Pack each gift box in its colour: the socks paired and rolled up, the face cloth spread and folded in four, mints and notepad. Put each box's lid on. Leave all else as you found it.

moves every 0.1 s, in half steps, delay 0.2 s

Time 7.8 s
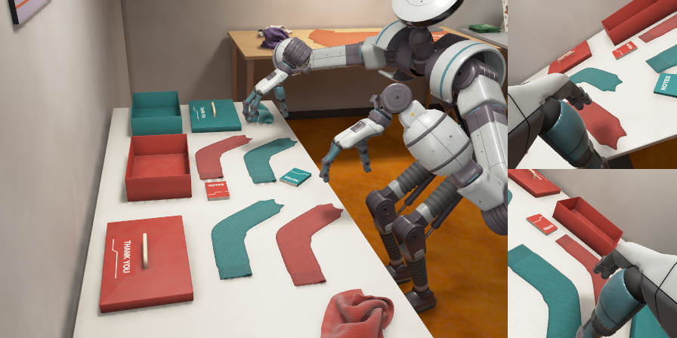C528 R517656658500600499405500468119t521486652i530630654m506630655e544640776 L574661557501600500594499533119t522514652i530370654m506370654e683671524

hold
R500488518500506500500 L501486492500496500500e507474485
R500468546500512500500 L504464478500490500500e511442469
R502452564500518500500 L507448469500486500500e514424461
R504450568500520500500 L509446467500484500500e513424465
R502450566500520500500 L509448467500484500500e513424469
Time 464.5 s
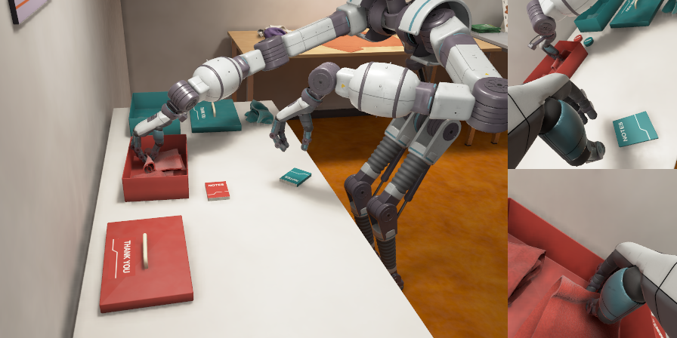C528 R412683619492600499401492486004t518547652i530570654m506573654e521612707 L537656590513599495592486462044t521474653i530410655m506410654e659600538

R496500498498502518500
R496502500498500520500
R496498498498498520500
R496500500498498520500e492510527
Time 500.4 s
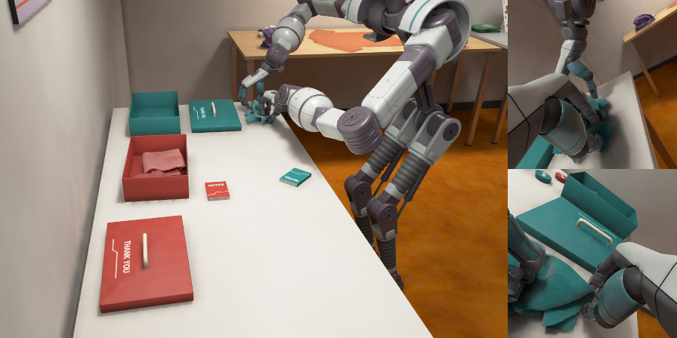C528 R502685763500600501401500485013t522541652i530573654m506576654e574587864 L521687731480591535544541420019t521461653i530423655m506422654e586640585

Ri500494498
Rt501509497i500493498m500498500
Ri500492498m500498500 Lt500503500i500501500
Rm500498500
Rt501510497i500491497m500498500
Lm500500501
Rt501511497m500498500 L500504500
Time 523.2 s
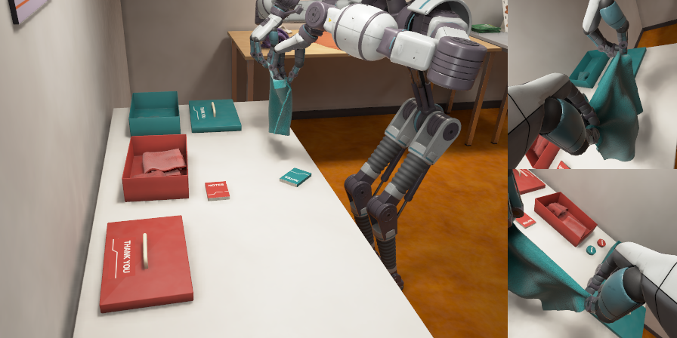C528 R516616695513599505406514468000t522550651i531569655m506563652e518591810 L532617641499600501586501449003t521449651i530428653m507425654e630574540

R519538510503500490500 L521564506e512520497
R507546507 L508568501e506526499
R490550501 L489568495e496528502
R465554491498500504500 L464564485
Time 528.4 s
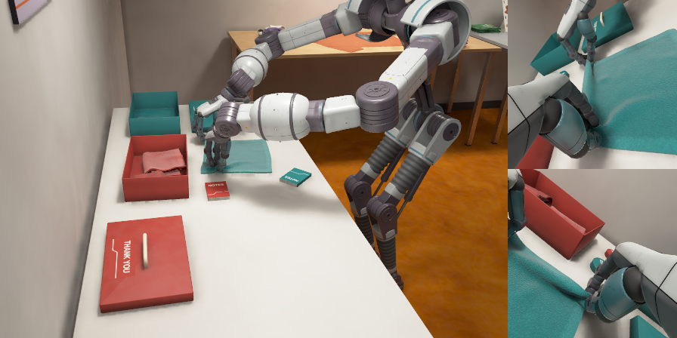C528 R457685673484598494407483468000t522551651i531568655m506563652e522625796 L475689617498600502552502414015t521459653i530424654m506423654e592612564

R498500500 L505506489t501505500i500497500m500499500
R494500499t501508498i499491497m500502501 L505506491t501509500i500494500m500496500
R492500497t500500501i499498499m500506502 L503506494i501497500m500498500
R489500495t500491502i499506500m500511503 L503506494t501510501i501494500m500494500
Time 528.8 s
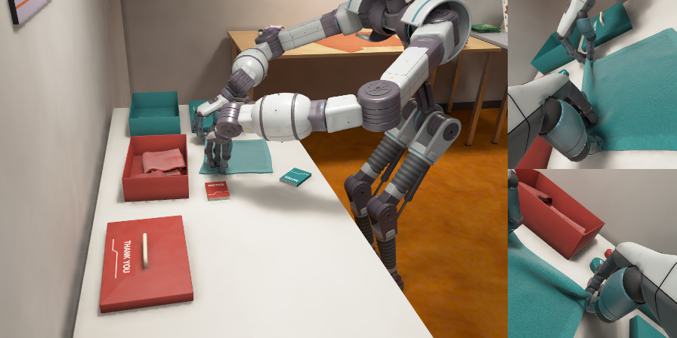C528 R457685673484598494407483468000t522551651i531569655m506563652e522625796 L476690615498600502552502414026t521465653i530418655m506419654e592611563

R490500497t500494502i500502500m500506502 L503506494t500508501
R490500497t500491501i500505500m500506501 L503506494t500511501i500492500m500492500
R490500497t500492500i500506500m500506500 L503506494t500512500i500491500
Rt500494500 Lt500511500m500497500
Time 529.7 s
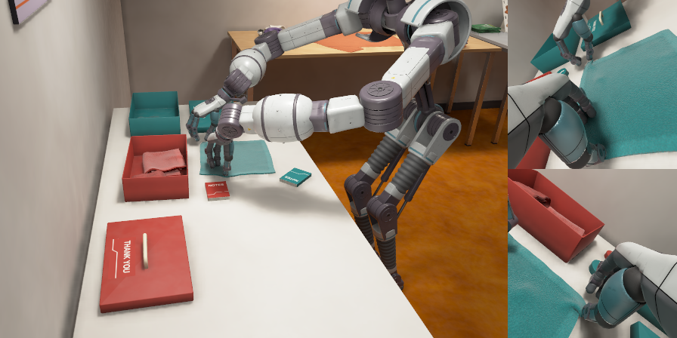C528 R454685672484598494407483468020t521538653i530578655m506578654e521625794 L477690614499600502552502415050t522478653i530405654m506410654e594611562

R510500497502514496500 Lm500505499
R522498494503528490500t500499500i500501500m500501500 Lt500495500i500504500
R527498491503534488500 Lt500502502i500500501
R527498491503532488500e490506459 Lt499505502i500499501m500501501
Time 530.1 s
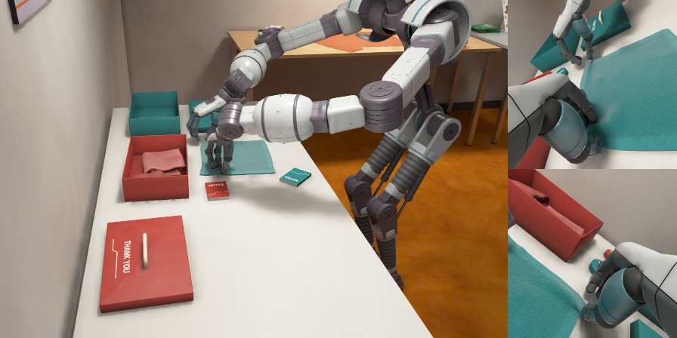C528 R455685672485599495405484472020t521538653i530578655m506578654e521626793 L477690614499600502552502415025t522460650i530416653m506414653e594612562

R518504494503520490500 Lm500502501
R506508499503508492500 Lt499504501
R502514500501502494500 Lt500504501
R500514500501500494500
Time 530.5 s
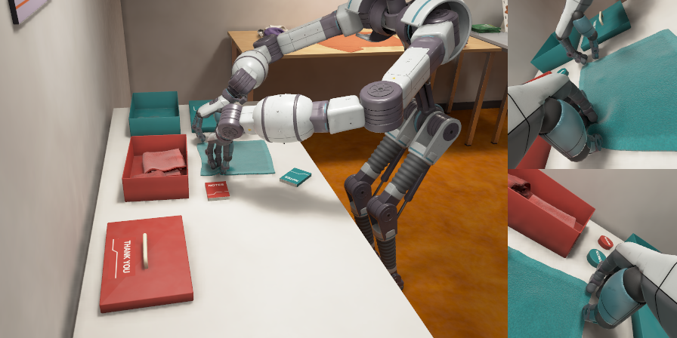C528 R460685671493600499401493492022t521537653i530579655m506579654e520628786 L477690614498600502552502415025t522461652i530416654m506416654e594612562

R500514500501500494500 Lt500504501i500499501
R502512500
R502508500500500498500
hold
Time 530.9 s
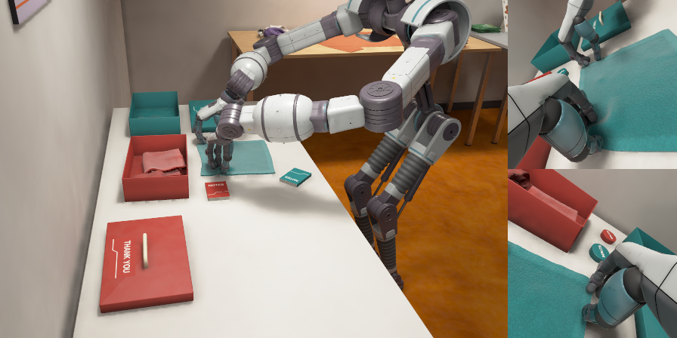C528 R460688671498600500400498493022t521537653i530579655m506579654e520629784 L477690614498600502552502415026t522463652i530416654m506417654e594612562

R500508500
hold
R500508500t501497500i500501500m500502500
R498508500t501495500i500503500m500503500
R494508501i500502500m500501500
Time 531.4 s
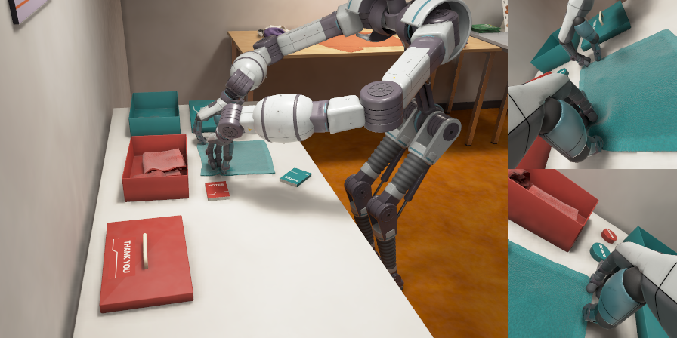C528 R461688671498600500400498493021t521538653i530579654m506579654e520629784 L477690614498600502552502415027t522464652i530416655m506417654e594612562

R494508499t501492500i500506500m500504500
R494508499t501493501i500506501m500502500
R492506499t501490501i500510501m500505500
R492506501t501492501m500502500
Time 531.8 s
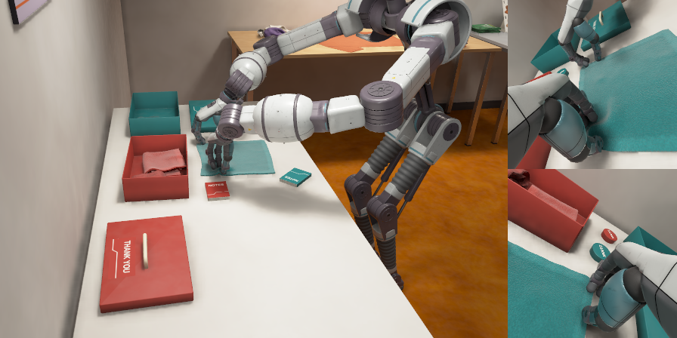C528 R460688671498600500400498493028t521534652i530581654m506583654e520629784 L477690614498600502552502415027t522464652i530416655m506417654e594612562

R492508501t501489501i500512501m500505500
R492508501t501489500i500511500m500505500
Rt501489500
Ri501507500
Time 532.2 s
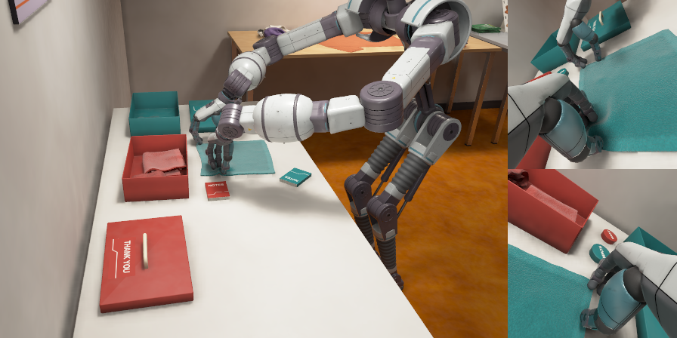C528 R458688671499600500400499493039t522528653i530588654m506587654e520629783 L477690614498600502552502415027t522464652i530416655m506417654e594612562

Rt500496501m500499500
Rt500506500i500497500m500498499
R502504500t500514499i499491499m500495499 Lt500503501i500499500
R500496500500500500500t501521496i499486498m500494498 Lt500505501i500498500m500498501
R498484500 L500506498i500499500
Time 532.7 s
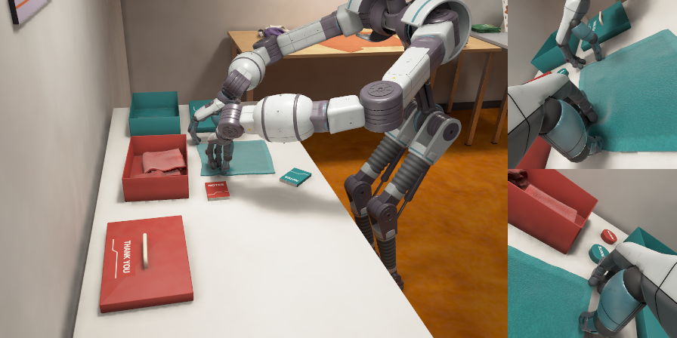C528 R458688671499600500400499493047t522525653i530594654m506589654e519629783 L477690614498600502552502415027t522464652i530416655m506417654e594612562

R504472500t500505499i500497500m500499500 Lt500508500i500496500m500494500
R510466501t499491502i500504501m500503501 L500504498t499513501i500492500m500490500
R512466503t498481504i501510502m500509502e493480507 L502494498t499516501i500490500m500488500
R514468503t499487503i501504502m500503502 L502482498500498500500t499508501i500497500m500496500
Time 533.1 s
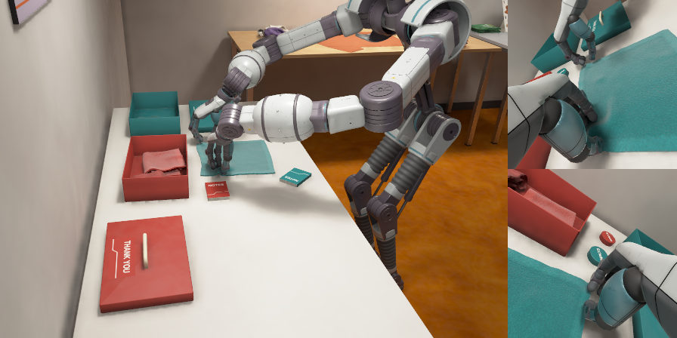C528 R459685671499600500400499493019t523544649i529582653m506584653e519628784 L477690614498600502552502415031t522466653i530414654m506415654e594611562

R520474504t500490502i500505501m500504501 L502470500500488500500t500507500i500499500m500499500
R526478504t500498500i500501500m500499500 L506460501500476500500t500501500i500499500
R529482505t500496500i500504500m500504500 L508458497500470500500t500502500i500496500m500497500
R529484505t500500499i500499500m500499500 L510462497502470500500t500499500i500498500m500498500e526464474
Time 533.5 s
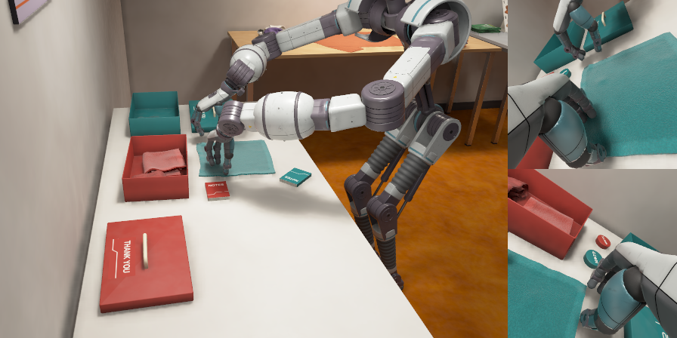C528 R463677671499600499400498493043t521526654i530590655m506590655e518624786 L477685613499600501557502418053t521480653i530407655m506406654e597608559

R524492502502498500500t500497500i500502500m500503500 L510474497502468500500t500501500i500497500m500496500
R520496502t500499500i500501500m500501500 L512490499500464500500i500499500m500498500
R518500500500496500500t500495501i500505500m500505500 L514498499500464500500t500502500i500497500m500497500
R518500500500496500500t500499500i500501500m500501500 L514496499500464500500i500499500m500499500
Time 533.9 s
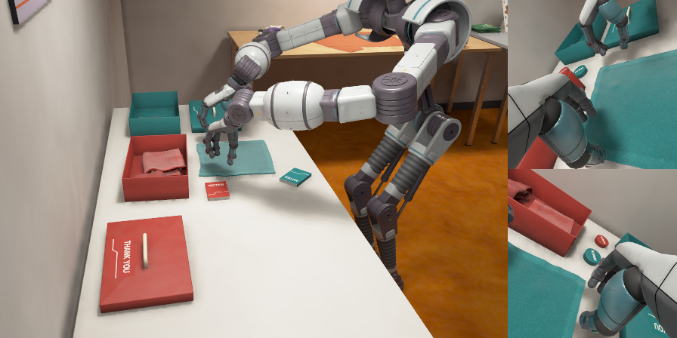C528 R468674672498600500400498492047t521524653i530591655m506592655e519624788 L479678613498600501575502434057t521480653i530403655m506403654e602601554

R518498502500496500500t500496500i500504500m500504500 L514494499500464500500t501502500i500498500m500498500
R518498502500496500500t500499500i500501500m500501500 L514496501502464500500m500499500
R518500502500496500500t500496500i500504500m500504500 L514496499500462500500t500502500i500498500m500498500e515490491
R518500502500496500500t500499500i500501500m500501500 L512496499500462500500m500499500e513494493
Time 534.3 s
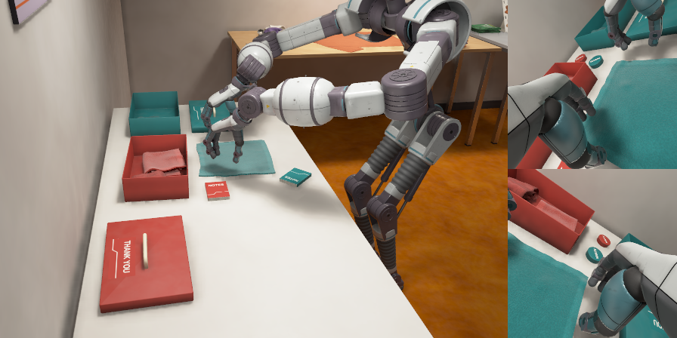C528 R472674673498600500401498490052t521522653i530594655m506594655e519625789 L482677612498600500589502454060t521482653i530402655m506401654e605599552

R518500502500496500500t500496500i500504500m500503500 L512494501500464502500t500502500i500498500m500498500e512502495
R518500502500496500500t500499500i500501500m500501500 L514498499500464500500m500499500
R520500502500496500500t500496500i500504500m500504500 L512496499500464500500t500502500i500498500m500498500
R518498502500496500500t501499500i500501500m500501500e501494510 L512496499500464500500m500499500
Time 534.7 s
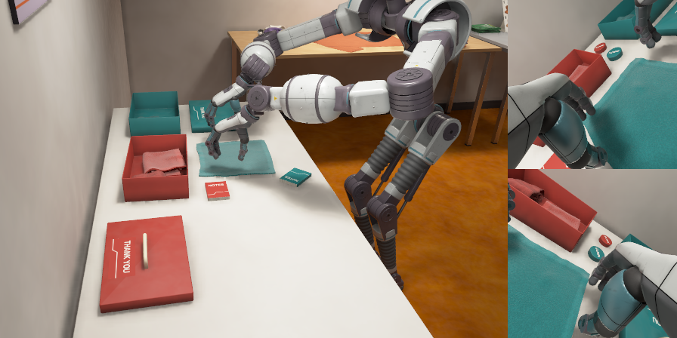C528 R476674673497600500401497487058t521519653i530597655m506597655e520625791 L484676612498600500598502481064t521484653i530400654m506400654e609598550

R518500502500496500500t501496500i500504500m500504500 L514496499500462500500t500502500i500498500m500498500
R516498501500496500500t500496500 L512494499500466500500
R510500501t500497500 L506498499500480498500
L502502500498492498500
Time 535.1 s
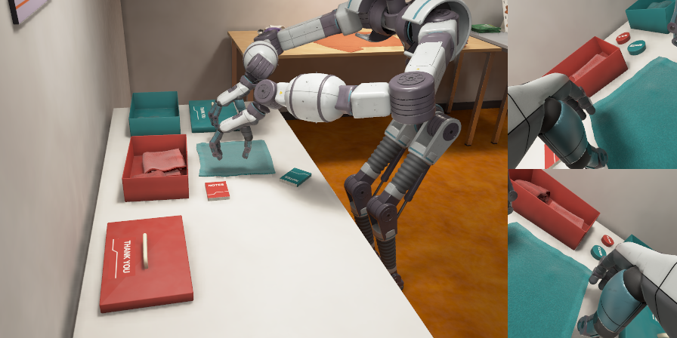C528 R480673673497600500401497483064t521516653i530600655m505600655e520624793 L487675612497600500600503509067t521486653i530398654m506398654e610601550

R500500500
hold
hold
hold
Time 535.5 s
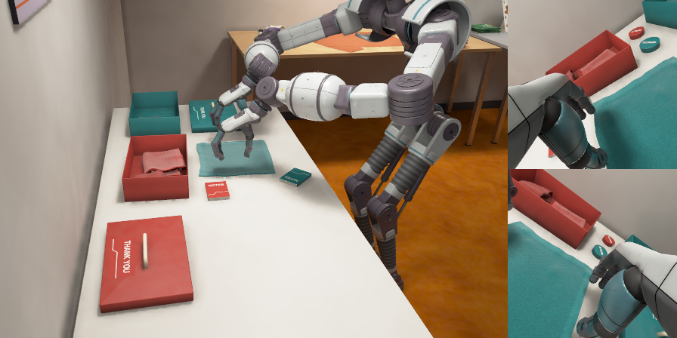C528 R481673674497600500402497483069t521513653i530603655m505603655e521624794 L488675611498600499598502518069t521486653i530397654m506397654e609602551

L500498500
hold
hold
hold
R501522492500502500500t500503500i500497500m500497500 L506524501500502500500t500497500i500503500m500503500e504504500
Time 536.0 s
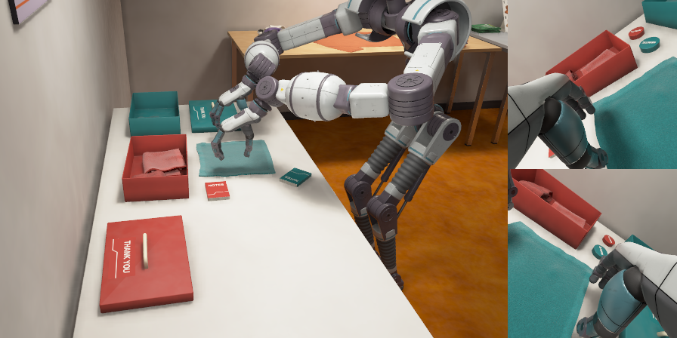C528 R481673674497600500402497483069t521513653i530603655m505603655e521624794 L488674611498600499598502518069t521486653i530397654m506397654e609602551

R503546486t500506500m500498500 L514548503500504500500t500495500m500502500e508514499
R502560482500504500500t500502500i500499500 L516562503500504500500t500499500i500501500m500501500e512524499
R498554482t500503500i500497500m500496500 L514556503502504502500t500497500i500503500m500503500e510524501
R499538490i500498500m500498500 L508536501t500497500m500501500e506516501
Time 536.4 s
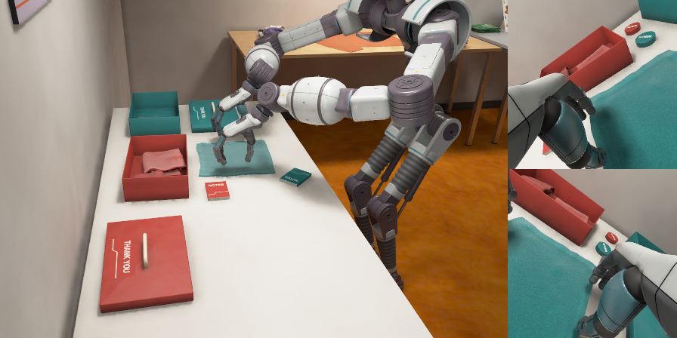C528 R482680672497600500401497484063t521517653i530600655m505601655e521627792 L490681612498600499599502516064t521483653i530400654m506399654e610603551

R502520498t501513499i500491499m500495499 L504518500t501485498i500510499m500505499
R502510502t500500499i500499500m500498500 L502510502t500499500i500502500m500502500
R500508500t500502500i500497500m500498500 L500510500t500496500i500504500m500503500
R500510500t499495500i500502500 L498512500t499506501i500497501
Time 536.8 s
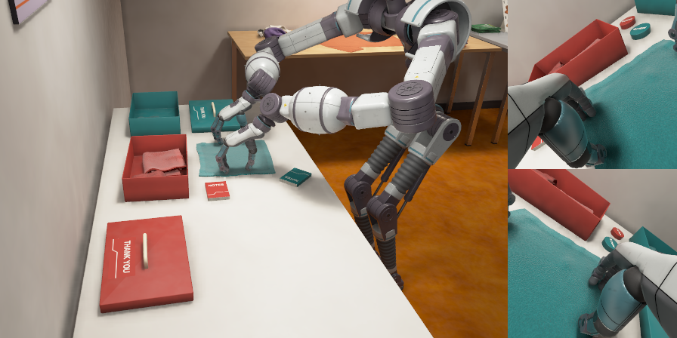C528 R482687670497600500401497485052t522524653i530595654m506597654e522631789 L491688612498600500599502515051t522475653i530406654m506402654e611607551

R500510500 L500512500t500503500
R500508500 Lt500504500i500498500
hold
Rt500497501 Lt500504500
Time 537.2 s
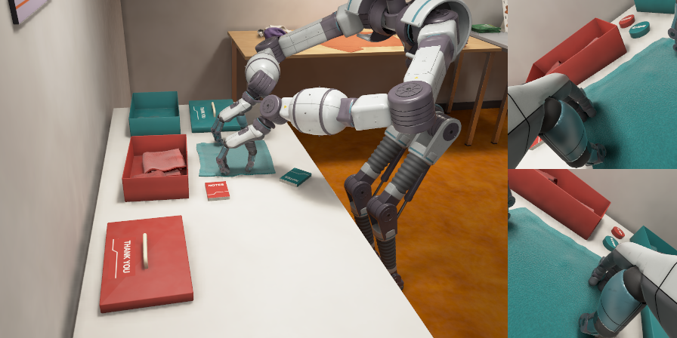C528 R482688670497600500401497485054t521522653i530596654m506596655e523631789 L491690612498600500599502515053t521477653i530404655m506404654e611608551

Rt500496501 Lt500504500
Rt500500501i500499500m500498500 L500506498t500501500i500502500m500501500
Rt500502500m500499500 Lt500498500
Rt501509499i500494500m500497499 Lt501491499i500506499m500503499
Rt501515498i500490499m500495499 Lt501484498i500509499m500505499
Rt502517498i500489499m500494499 Lt501482497i500510498m500506499
Rt501515497i500491498m500493499 Lt501486498i500509499m500506500
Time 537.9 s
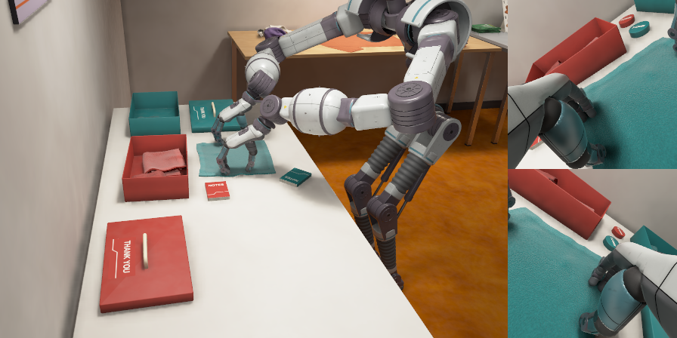C528 R482688670498600500401498485051t521523653i530594654m506595654e523632789 L492690612498600500599502515051t521477653i530407654m506405654e611608551

Rt501507499 Li500506499m500505500
Rt500501500i500498500m500496500 Lt500499500i500502500
Rt499496502i500500501 Lt499503502i500500501m500503501
Rt499495501i500501501m500500501
